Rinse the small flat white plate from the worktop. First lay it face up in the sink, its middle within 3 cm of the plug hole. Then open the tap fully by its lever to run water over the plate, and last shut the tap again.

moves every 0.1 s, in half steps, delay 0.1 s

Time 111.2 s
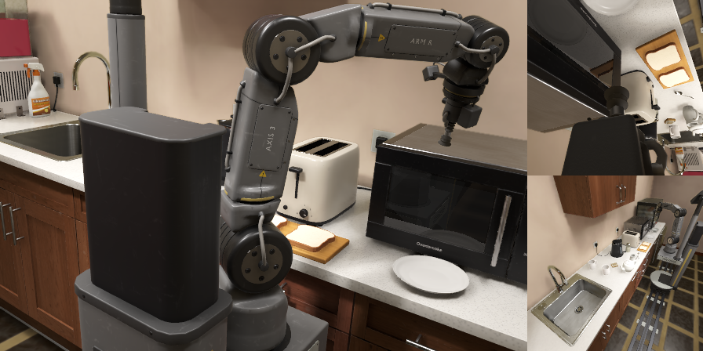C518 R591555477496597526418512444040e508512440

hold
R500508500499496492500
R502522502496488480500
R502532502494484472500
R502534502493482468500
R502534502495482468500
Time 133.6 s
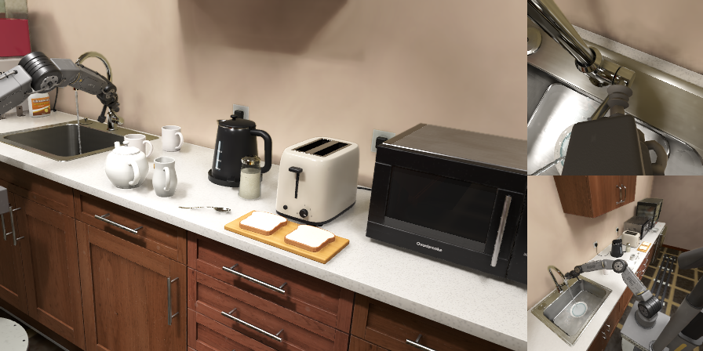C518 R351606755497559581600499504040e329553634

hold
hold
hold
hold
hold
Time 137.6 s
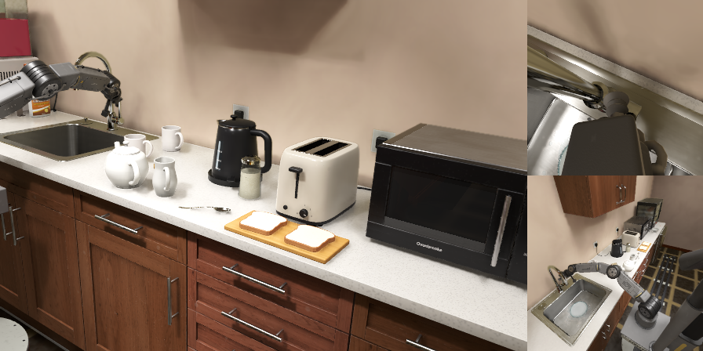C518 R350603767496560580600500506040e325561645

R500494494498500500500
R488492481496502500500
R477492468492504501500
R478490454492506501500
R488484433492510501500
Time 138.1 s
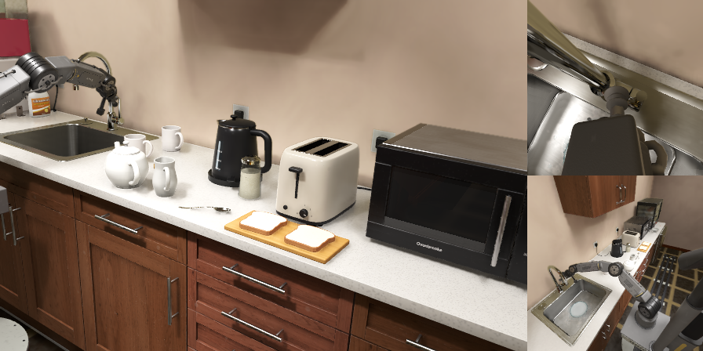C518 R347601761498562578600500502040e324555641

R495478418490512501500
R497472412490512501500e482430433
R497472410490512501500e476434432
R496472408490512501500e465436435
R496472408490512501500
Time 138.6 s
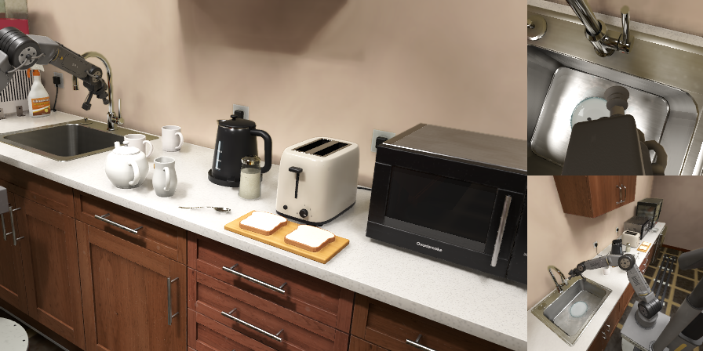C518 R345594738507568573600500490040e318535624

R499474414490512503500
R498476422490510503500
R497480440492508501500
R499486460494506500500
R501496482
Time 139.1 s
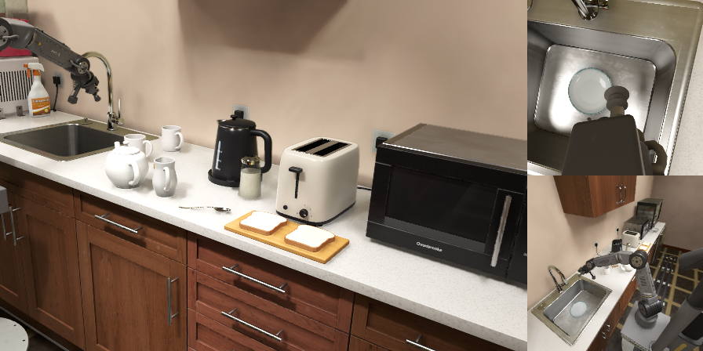C518 R345588717513574566598500480040e307522609

hold
R500500500
hold
hold
hold
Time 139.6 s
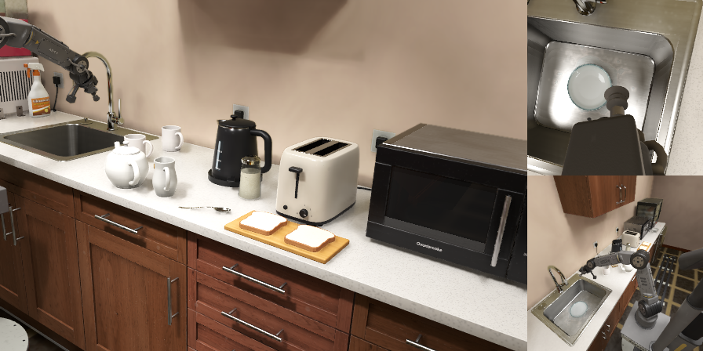C518 R345587716513574565598500480040e305521608

hold
hold
hold
hold
hold
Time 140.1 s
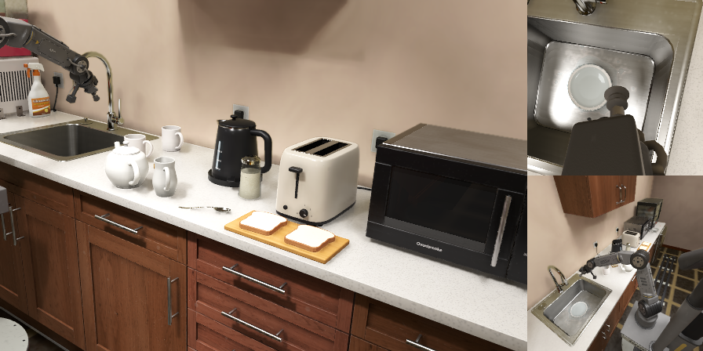C518 R345587716513574565598500480040e305521608

hold
hold
hold
hold
hold
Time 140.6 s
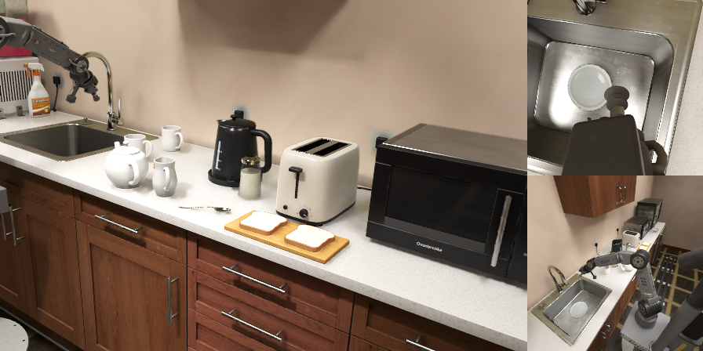C518 R345587716513574565598500480040e305521608

done
